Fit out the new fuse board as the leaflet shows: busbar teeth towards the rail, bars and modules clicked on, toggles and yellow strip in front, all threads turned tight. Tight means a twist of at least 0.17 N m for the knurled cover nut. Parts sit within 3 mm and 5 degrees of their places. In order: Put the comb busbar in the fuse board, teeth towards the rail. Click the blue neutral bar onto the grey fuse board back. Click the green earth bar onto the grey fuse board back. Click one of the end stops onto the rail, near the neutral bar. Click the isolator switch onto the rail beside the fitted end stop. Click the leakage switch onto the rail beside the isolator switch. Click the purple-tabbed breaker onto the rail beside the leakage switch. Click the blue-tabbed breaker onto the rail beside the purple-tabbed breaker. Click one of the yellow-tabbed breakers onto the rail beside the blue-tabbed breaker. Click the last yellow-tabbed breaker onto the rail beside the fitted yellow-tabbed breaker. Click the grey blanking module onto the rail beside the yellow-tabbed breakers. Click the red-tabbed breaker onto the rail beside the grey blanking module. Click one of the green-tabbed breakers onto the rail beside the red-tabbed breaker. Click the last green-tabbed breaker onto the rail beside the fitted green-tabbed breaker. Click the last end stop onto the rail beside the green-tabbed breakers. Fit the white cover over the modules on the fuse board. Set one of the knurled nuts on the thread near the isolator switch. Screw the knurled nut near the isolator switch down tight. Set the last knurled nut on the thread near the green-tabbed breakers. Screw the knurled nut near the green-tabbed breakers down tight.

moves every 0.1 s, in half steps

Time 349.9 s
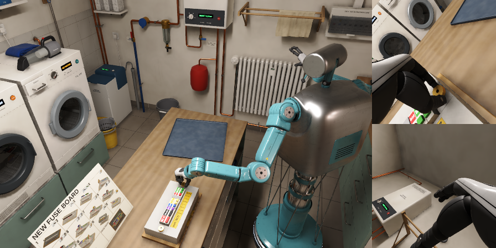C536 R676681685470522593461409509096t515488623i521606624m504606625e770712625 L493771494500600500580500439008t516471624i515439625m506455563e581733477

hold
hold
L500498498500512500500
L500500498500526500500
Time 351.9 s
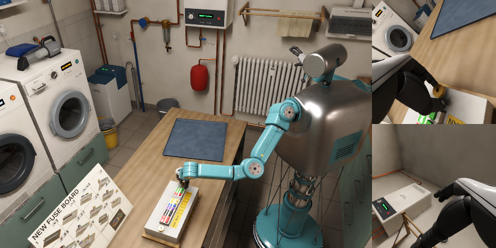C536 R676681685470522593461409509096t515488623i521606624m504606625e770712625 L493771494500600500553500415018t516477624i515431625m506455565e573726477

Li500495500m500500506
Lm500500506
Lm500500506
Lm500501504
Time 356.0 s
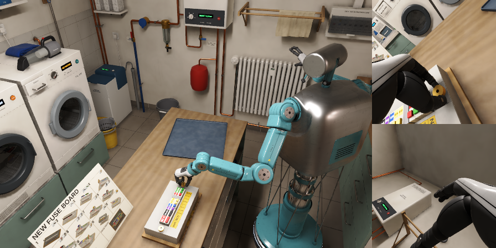C536 R676681685470522593461409509096t515488623i521606624m504606625e770712625 L493771494500600500596500474009t517471624i516438625m507456564e586737479

L500498498500516500500t499483495i502519494m500499499
Lt500482494i503519493
Lt500480494i504521492
L500500500t500479493i504523491
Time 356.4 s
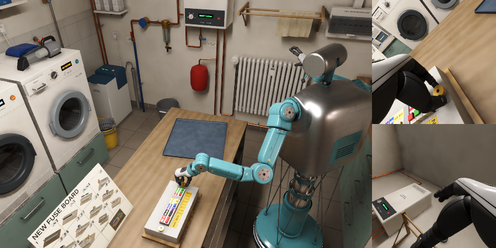C536 R676681685470522593461409509096t515488623i521606624m504606625e770712625 L493771494500600500595500469009t517471624i516438625m507455563e585736478

L500500500500502500500t500478492
L500500500500514500500t500477492i504524490
L500500498500524500500
L500500500500530500500t500476492i504525490
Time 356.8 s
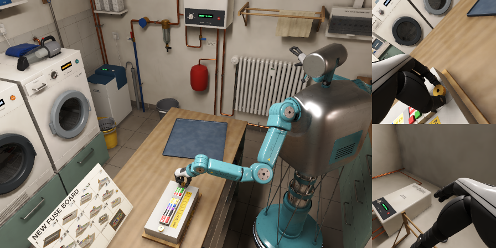C536 R676681685470522593461409509096t515488623i521606624m504606625e770712625 L493771494500600500591500458008t514470624i521438626m507455563e585734477

L500500500500532500500i500525489
L500500500500532500500t504475491i500526488
L500500498500528500500t504472489i505528487
L500500498500518498500t503471489i506529487
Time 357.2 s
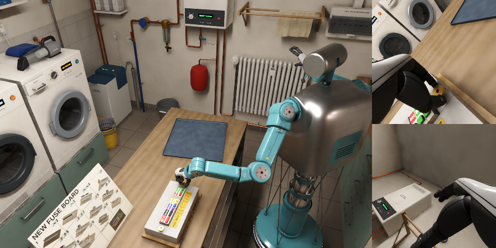C536 R676681685470522593461409509096t515488623i521606624m504606625e770712625 L493771494500600500579500439008t516470624i516438625m507455563e582731475

hold
hold
L500500498
L500500498500502500500
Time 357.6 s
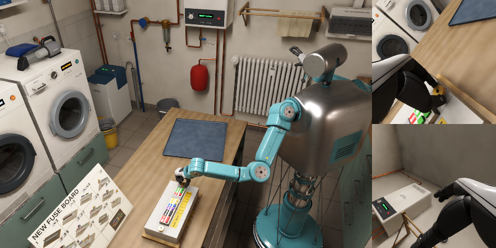C536 R676681685470522593461409509096t515488623i521606624m504606625e770712625 L493771494500600500578500438008t516470624i515438625m507455563e581731475

L500500498500512500500
L500500498500524500500
L500500498500530500500
L500500500500530500500
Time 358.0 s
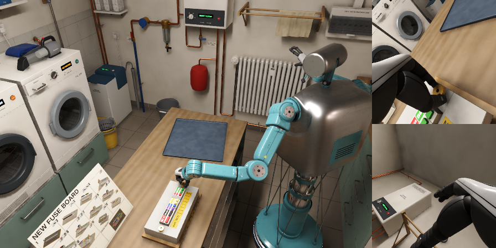C536 R676681685470522593461409509096t515488623i521606624m504606625e770712625 L493771494500600500566500425008t517470624i515438625m507455563e578729475

L500500500500530500500t500473489i506530486
L500500500500530500500
L500500500500520500500
hold
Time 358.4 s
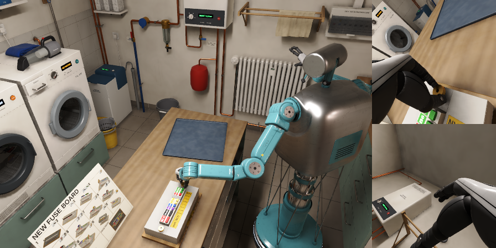C536 R676681685470522593461409509096t515488623i521606624m504606625e770712625 L493771494500600501553500415008t517470624i515438625m507455563e573726476

hold
Lt499479492i504523490
Lt499493498i501508498
Lt500501500i500499500
Lt500501500i500499500
L500500498t500502500i500498500
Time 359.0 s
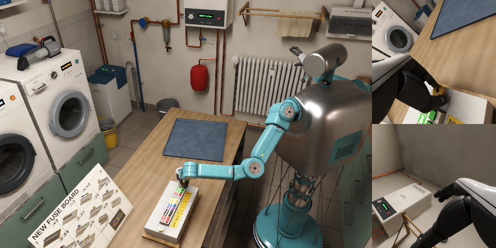C536 R676681685470522593461409509096t515488623i521606624m504606625e770712625 L493771494500600500553500415011t517472624i515435626m507455563e573726476

Lt500502500
Lt499505500i500495500m500500502
Lt499507500i500490499
Lt498506500m500501507
Li500496500m500500506
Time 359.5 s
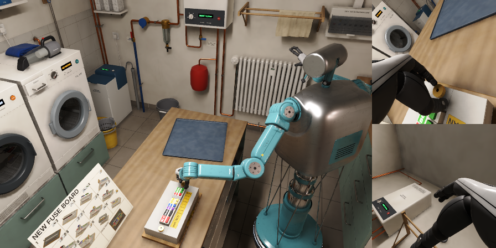C536 R676681685470522593461409509096t515488623i521606624m504606625e770712625 L493771494500600500553500415022t516478624i515427625m507456566e573725476

Lm500500506
Lm500500505
hold
hold
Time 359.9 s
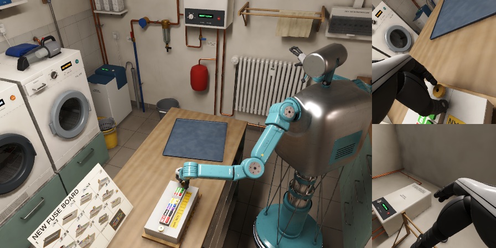C536 R676681685470522593461409509096t515488623i521606624m504606625e770712625 L493771494500600500553500415023t515479624i515427626m507456573e573725476

L500500502498466500500
L502500502498432500500m500500501
L504500500500418500500
L502500500500418500500e545540511
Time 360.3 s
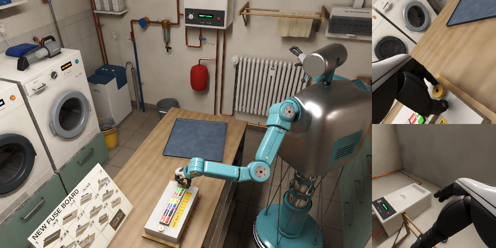C536 R676681685470522593461409509096t515488623i521606624m504606625e770712625 L494771494501600499582499442023t515479624i515427626m507456574e582731475

L498500502500418502500
L498500502500418502500
L500500500502418500500
L500500500502422500500
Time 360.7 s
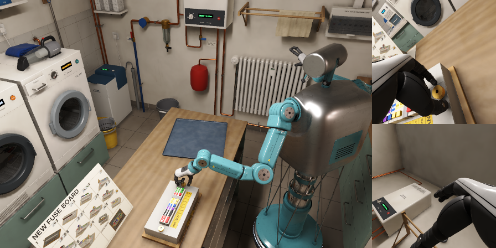C536 R676681685470522593461409509096t515488623i521606624m504606625e770712625 L494770494501600500600499499023t515479624i515427626m507456574e586739481

L500500500500450502500
hold
L500500498
hold
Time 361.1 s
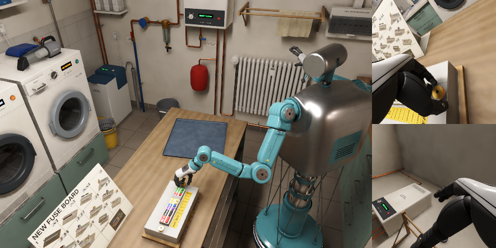C536 R676681685470522593461409509096t515488623i521606624m504606625e770712625 L493770494500600500598500521023t515479624i515427626m507456574e586741485

Lm499504495
Lm499502493
Lm499502493
Lm499501494
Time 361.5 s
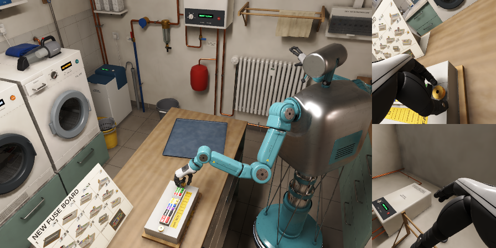C536 R676681685470522593461409509096t515488623i521606624m504606625e770712625 L493770494500600500598500521022t515479624i515427626m506458568e586741485

hold
hold
hold
hold
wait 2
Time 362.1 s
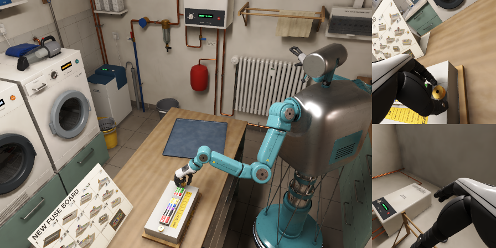C536 R676681685470522593461409509096t515488623i521606624m504606625e770712625 L493770494500600500598500521021t515479624i515427626m505460564e586741485

L502500502500536498500
L502500500500570498500
L507498487500576500500
L512498481502566500500
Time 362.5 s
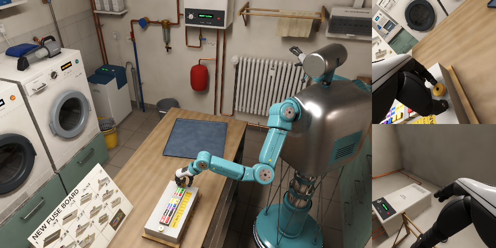C536 R676681685470522593461409509096t515488623i521606624m504606625e770712625 L495770493501600499597499477021t515479624i515427626m505460564e587736477

L513498491502540500500
L513498507
L516500516500502500500
L518500516
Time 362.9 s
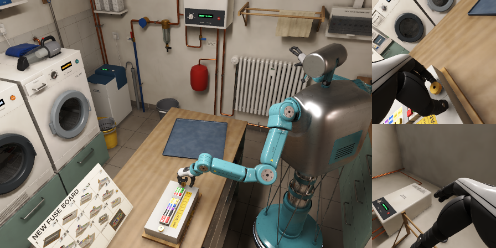C536 R676681685470522593461409509096t515488623i521606624m504606625e770712625 L497770494500600500594500465023t515479624i514423626m505460564e588734474

L521500512
L524502505
L525502497
L522500486
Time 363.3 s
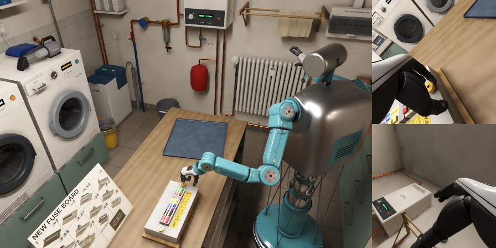C536 R676681686470522593461409509096t515488623i521606624m504606625e770712625 L502770496500600500594500465024t515479624i515422626m505460564e592736474

L517502478
L509502473
L501502468
L492502465
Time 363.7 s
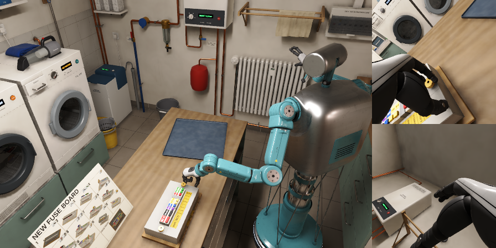C536 R676681686470522593461409509096t515488623i521606624m504606625e770712625 L503770494500600501593500463024t515479624i520422626m505460564e594735473

L484502464i497503499
L478502463
L471504469
L469504474
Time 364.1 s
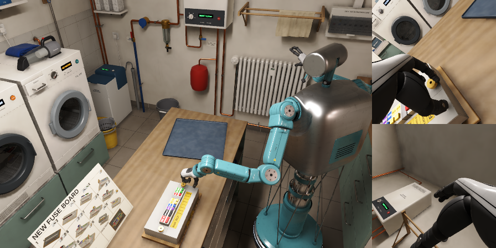C536 R677681686470522593461408509096t515488623i521606624m504606625e770712625 L501770493501600502592500461021t515480624i523426626m505460564e591734473

L470504481
L471504489i496499500
L480504496
L499502510
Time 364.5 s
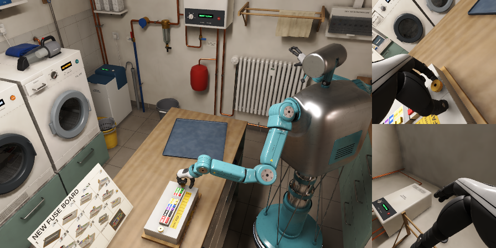C536 R675680685470522593460409509096t515488623i521606624m504606625e770712625 L496770492500600500593500464024t515480624i519422626m505460564e588734474

L512498517
L518500516e513514507
L519502508i499503500
L520500500i498500500
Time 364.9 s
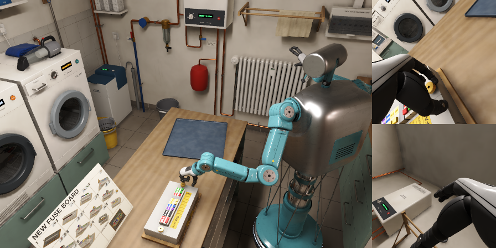C536 R676681685470522593461409509096t515488623i521606624m504606625e770712625 L500770495500600500594500465022t515479624i519425626m505460564e591736475

L521500494
L517500488
L510500481
L504500478
